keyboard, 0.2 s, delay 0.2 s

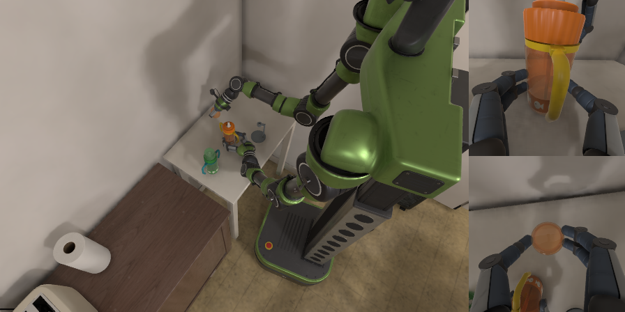R -122 1152 943, -36 89 27, 60 0 80, 44, tips 0 -30 145, 12 31 146, -12 31 146. L -46 1198 814, -67 12 73, 74 0 67, 55, tips 0 36 145, 12 -36 146, -12 -36 147. Camera 2048, -2 86 50, 100 2 0

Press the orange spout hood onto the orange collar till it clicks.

R> d7 r33 s29 q2 x15 L> x15
